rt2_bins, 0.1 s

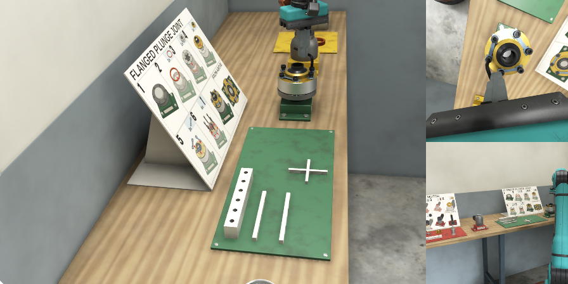R 592 -547 946, 1 2 -100, 90 43 1, 0. Camera 655 686 1427, 13 -85 -51, -99 -11 -8

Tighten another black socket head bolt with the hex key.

0 130 130 130 128 128 128 255
